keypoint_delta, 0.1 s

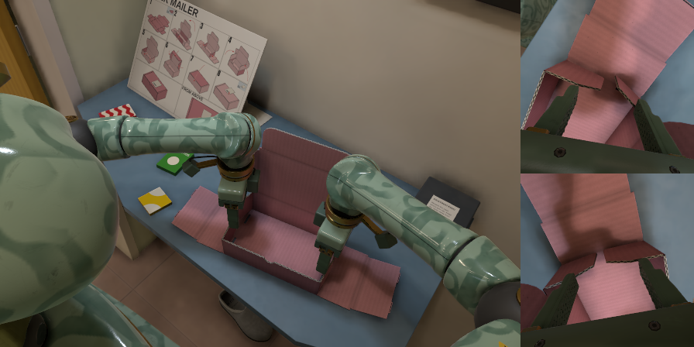R 161 685 420, -2 100 -1, -50 -1 -87, 72. L -25 681 518, 2 100 1, 16 -1 99, 66. Base. Camera 761, 2 74 67, 100 -3 0

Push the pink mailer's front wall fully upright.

R499517495504498508500502500 L466491519487500489527499508 B500500500
